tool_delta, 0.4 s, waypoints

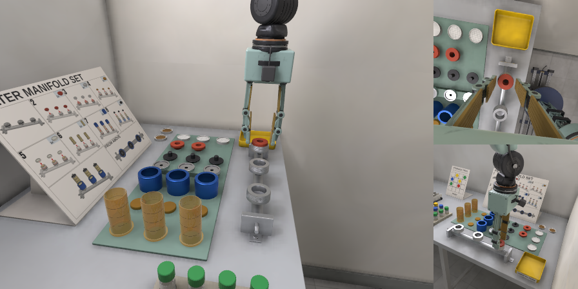R 135 290 683, 0 100 0, 99 0 -14, 58. Camera 389, 1 43 90, 100 -2 0

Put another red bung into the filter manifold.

R500498493500500500502
